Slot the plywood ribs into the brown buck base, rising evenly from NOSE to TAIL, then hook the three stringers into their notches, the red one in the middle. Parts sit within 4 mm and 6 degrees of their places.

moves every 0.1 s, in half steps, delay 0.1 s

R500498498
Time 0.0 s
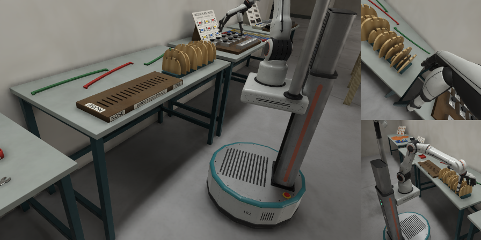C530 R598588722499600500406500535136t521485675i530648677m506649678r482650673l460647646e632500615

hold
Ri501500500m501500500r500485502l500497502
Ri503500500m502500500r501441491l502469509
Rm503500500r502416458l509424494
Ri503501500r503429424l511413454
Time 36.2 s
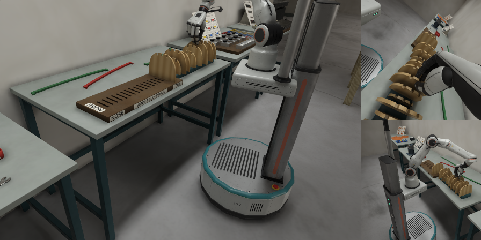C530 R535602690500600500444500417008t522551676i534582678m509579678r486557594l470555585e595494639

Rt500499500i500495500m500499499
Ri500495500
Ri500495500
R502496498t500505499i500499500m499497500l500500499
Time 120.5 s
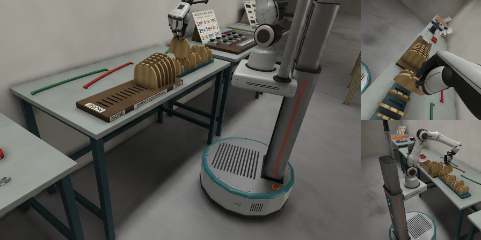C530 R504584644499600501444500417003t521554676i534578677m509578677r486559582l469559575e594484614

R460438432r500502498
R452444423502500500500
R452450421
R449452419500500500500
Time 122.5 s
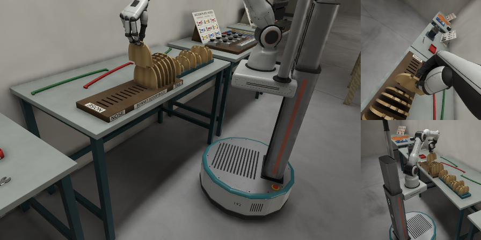C530 R452579560504600506444507418003t521554676i534578677m509578677r486560580l469559572e567494590

R493572488504500500500
R495550490508500500500
R498538492512500497500
R495534488518500493500
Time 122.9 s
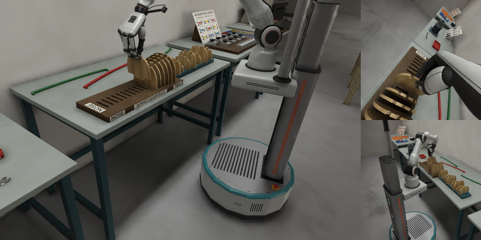C530 R450593557505599511444512418003t521554676i534578677m509578677r486560580l469559572e562499588

R495536484524500491500
R493536480524500491500
R495530482522500493500
R497524486518500495500t501513496i498492498r499501499
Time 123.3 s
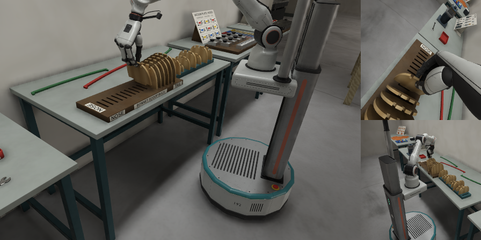C530 R449602554513595527445530422003t521554676i534578677m509578677r486560580l469559572e555505583

R500514492510500497500
R500504496504500498500
R502498500502500500500
R502498500
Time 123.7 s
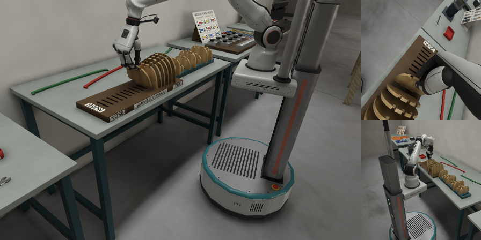C530 R448605553516593533446536424003t521554676i533578678m509578677r485561579l469560572e552510579

hold
hold
hold
hold
hold
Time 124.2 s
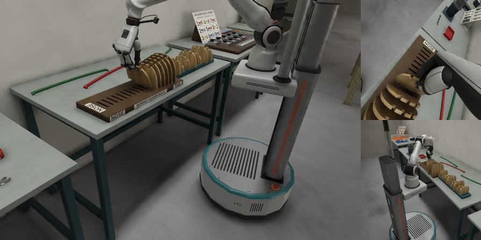C530 R449605553515593534446536424003t521554676i533578678m509578677r485561579l469560572e552510579

R504496504
hold
hold
hold
R504498502500500498500
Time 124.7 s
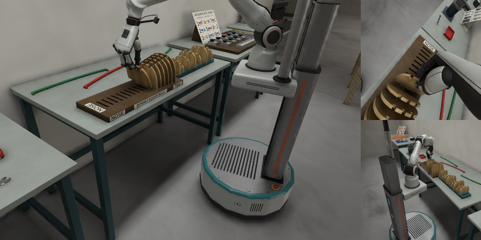C530 R449605553515593534446536424003t521554676i533578678m509578677r485561579l469560572e552510579

R506500502502502496500
R506504502502502496500
R504506500
R504506502
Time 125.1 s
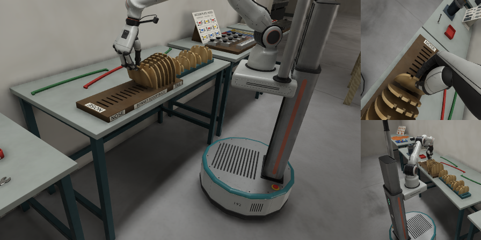C530 R449605553518592534446538425003t521554676i533578678m509578677r485561579l469560572e551511579

R504504502
R504504502
R502504500
R502504500
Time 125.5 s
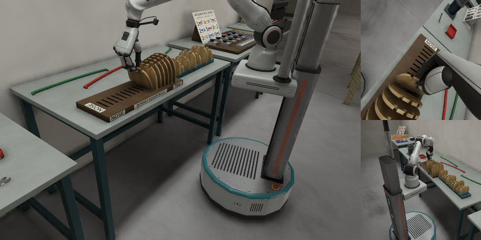C530 R450607553518592534446538425003t521554676i533578678m509578677r485561579l469560572e551512579

R502504502
R504496502
hold
hold
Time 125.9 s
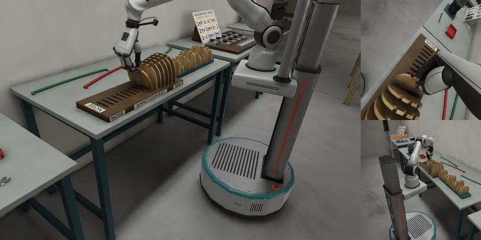C530 R449608553518592534446538425003t521554676i533578678m509578677r485561579l469560572e551512579

hold
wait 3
R502496502498500502500
R504494504494500504500
R506492506488500509500
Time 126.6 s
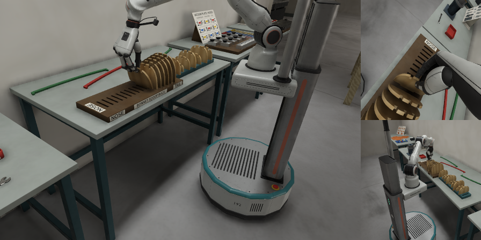C530 R449608553517593533446537424003t521554676i533578678m509578677r485561579l469560572e551511579

R508494508485500511500
R513496509486500509500
R513496509490500507500
R513496509492500504500
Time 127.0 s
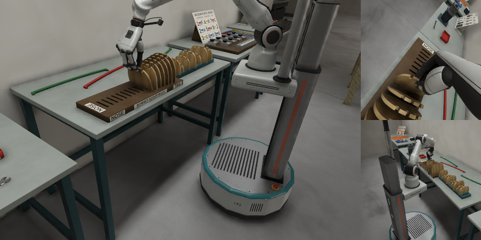C530 R451607554510597524444525421003t521554676i533578678m509578677r485561579l469560572e556504583

R513496509490500505500
R513496509490500505500
R511496511490500505500
R511498511490500505500i498492497m500495498
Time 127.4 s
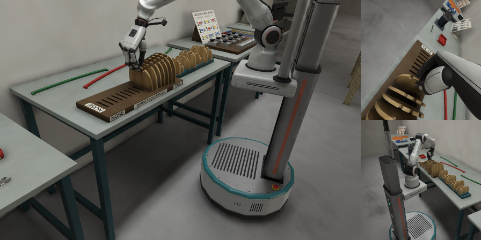C530 R453607556507598518443519420003t521554676i533578678m509578677r485561579l469560572e559502585

R511498511490500503500
R509500514490500501500
R507502514492500500500
R505504514492500498500
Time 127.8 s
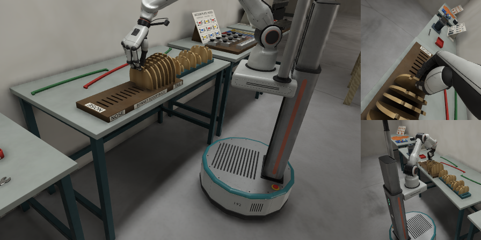C530 R454607558505599511443512419003t521554676i533578678m509578677r485561579l469560572e561500588

R503502514492500498500
R503502514492500500500
R505502512492500500500
R503502512494500500500
